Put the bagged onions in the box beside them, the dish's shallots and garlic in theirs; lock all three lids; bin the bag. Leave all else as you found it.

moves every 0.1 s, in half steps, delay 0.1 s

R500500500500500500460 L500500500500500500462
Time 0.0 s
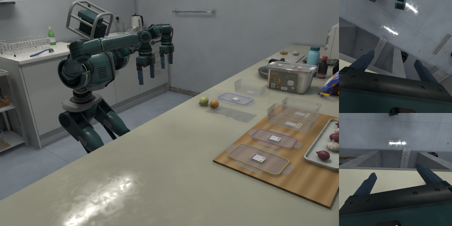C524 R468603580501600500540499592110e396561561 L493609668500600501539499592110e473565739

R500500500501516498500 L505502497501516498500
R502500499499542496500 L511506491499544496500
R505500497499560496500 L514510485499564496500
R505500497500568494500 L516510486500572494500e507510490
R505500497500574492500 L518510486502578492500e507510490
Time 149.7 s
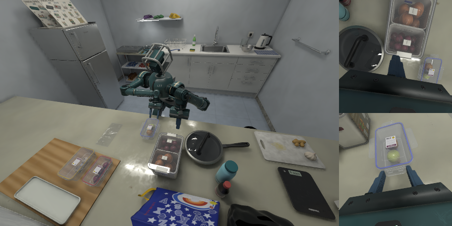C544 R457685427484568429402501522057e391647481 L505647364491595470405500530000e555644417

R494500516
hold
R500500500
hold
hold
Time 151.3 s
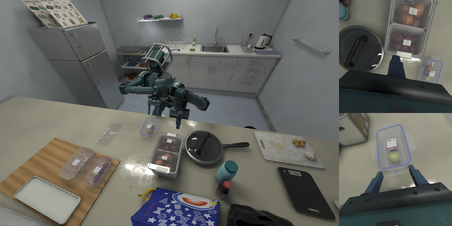C544 R456678431485570431402500522071e391643482 L505647364491595470405500530000e555644417

hold
hold
hold
R500502500507500498460 L472504505507498498500
R500504500514500496460 L440510512514498496500e463476485
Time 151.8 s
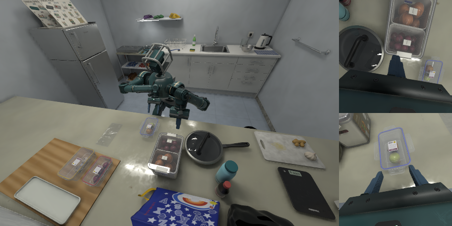C544 R457676432485572432402500522067e391643482 L504647365491596472404500529000e553643416

R497506500517500496460 L416514515518498494500e447464482
R499506502518500497460 L409512520520496496500e434462478
R500506500521500497460 L404514521522496495500e424468478
R500506500522500495460 L402516519522496495500e420474480
R499506502522500495500 L402516519521498494500e414474484
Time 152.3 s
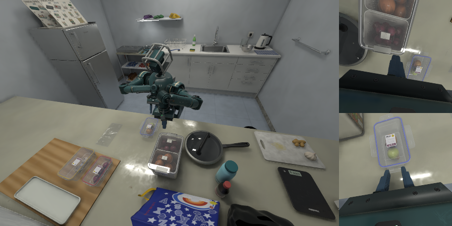C544 R456678432488582444402500522027e391644482 L482651369496599488404499527000e540636412

R500506503522500495500e503494500 L404516521521498494500e410474489
R500506503521500494500e503482503 L404518521522496495500e408470498
R502506501521500494500 L407526520522496495500e410470504
R499506502522500495500 L418544517518496494500e424482506
R500506503522500495500 L430564514515498497500e439506498
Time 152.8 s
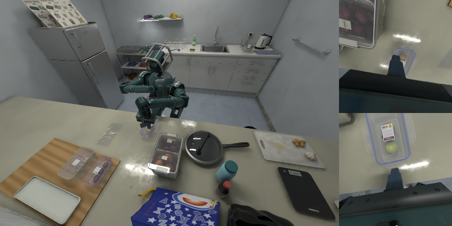C544 R456679433492593465402500522000e393643481 L454658375502600510403500523000e512628410

R502504501520500496500e508498496 L450580510513498498500e460528492
R500504500517500496500 L465588507510498498500e478538489
R500502500515500497500e506488500 L475578505507498498500e484532491
R502502501514500496500 L480560504506500500500e488528492
Re504488501 L490534502
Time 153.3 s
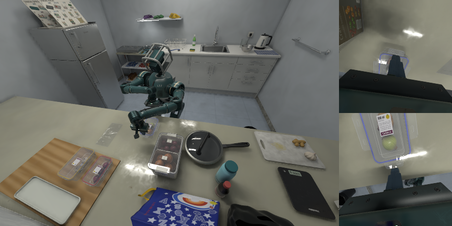C544 R457680433496598480402500522000e395642481 L444679377504598519402500522000e504636408

R499502502503500500500
hold
hold
hold
hold
R501514498 L503516490
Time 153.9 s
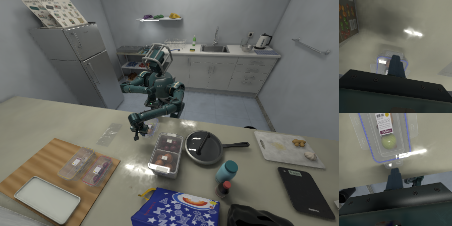C544 R456680433496598481402500522000e395641481 L444680377504598519402500522000e504637408

R501530498 L504532483
R501536498 L504538485
R501534498 L501534496
R501530496 L500532503
R499528492 L499532507
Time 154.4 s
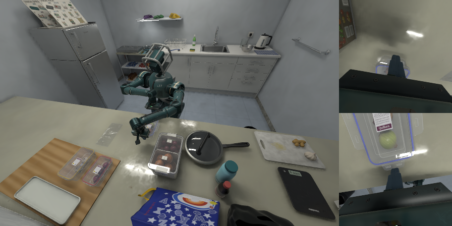C544 R457689432496598481402500522000e394645480 L445689375504598519402500522000e505641407

R498522490 L502526510
R496516489 L504522514
R495510485 L504512517e518496500
R494506482 L503506518
R494502482 L503502518
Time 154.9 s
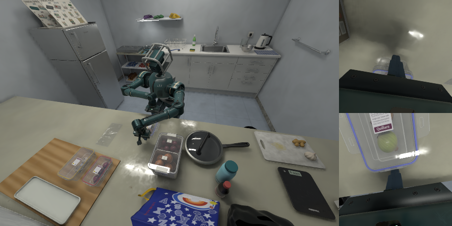C544 R456693430496598482402500521000e395647480 L446694377504598518402500522000e508642406

R494502479 L503502521
L501502517
hold
hold
hold
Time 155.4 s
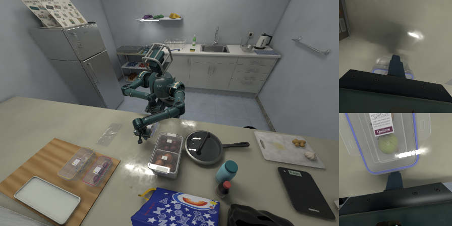C544 R456693429496599483402500521000e396647479 L446694378503599516402500521000e510642406

hold
R499494504 L497494495
R503482521 L493482478
R505452525 L495448475502500501500
R497428510 L505424494497498503500
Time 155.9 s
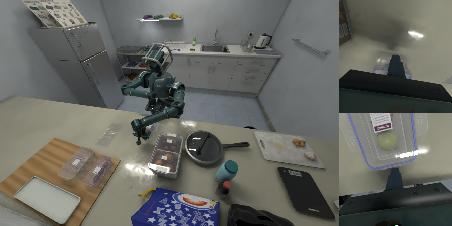C544 R457688432496598481402500522000e394644480 L445689375504598518402500522000e506641407

R480442486504500493500 L524440518491498511500e556468503
R463470466507498485500 L541474535486498517500
R449488452507498480500 L552494544483496520500
R439496445508498478500 L558498552479496524500
R434502441508498478500 L563502559478496526500
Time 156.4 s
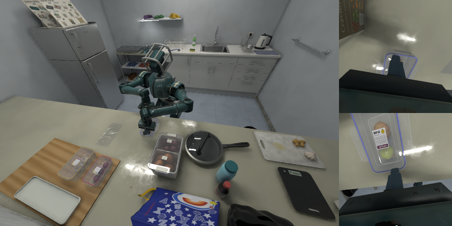C544 R446679423510599487403512521000e390644482 L456681384488599504403487520000e532638409

R434506439508500475500 L564502560477496527500
R439504443507500477500 L560502556479496524500
R448502453506498481500 L551500546483498520500
R465502467505498488500 L535502533488498514500
R483502486 L515502516
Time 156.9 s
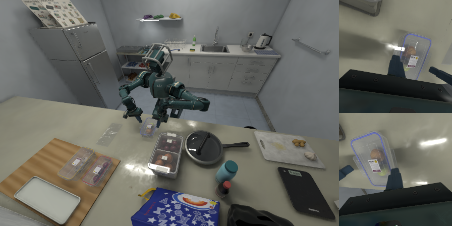C544 R431680410528596494407529521000e391648481 L470681397468594486407471521000e559647419

hold
R500500500
hold
R501506498 L501508498
R500520497 L500522500
